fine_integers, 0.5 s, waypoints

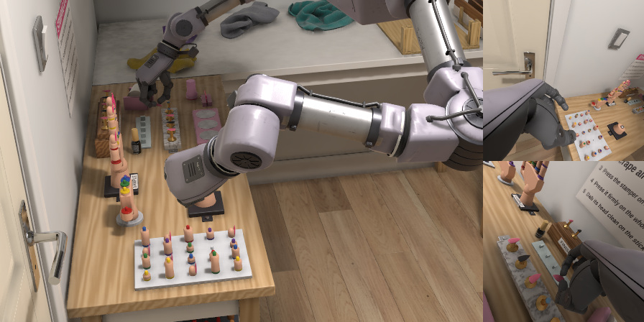R 356 -550 64, -1 0 -100, 96 27 -2, 1, tips 16 35 109, 22 56 109, 5 45 63, -12 42 56, -28 39 51. L 441 312 310, -29 -67 -69, -96 25 16, 24, tips 15 -20 125, 23 -73 125, 5 -43 74, -11 -40 66, -27 -38 59. Base. Camera 675 1431 949, -24 -85 -47, -96 29 -5
35624,-55050,6367,-18885,-24985,187,81,1555,3463,10865,2168,5595,10925,500,4491,6279,-1173,4241,5591,-2760,3946,5094,44054,31181,31014,15151,-18312,4686,2352,1483,-1957,12475,2280,-7275,12522,500,-4343,7435,-1133,-4035,6599,-2712,-3798,5946,0,0,0

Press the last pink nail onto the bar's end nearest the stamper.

34774,-55568,9553,-25981,-17651,44,6,1677,4121,10577,2167,5088,10621,500,4493,6270,-1162,4246,5583,-2737,3954,5086,44049,31161,31031,15190,-18314,4594,2339,1446,-1936,12437,2278,-7362,12544,500,-4342,7402,-1116,-3970,6611,-2700,-3777,5952,10,-1,-1
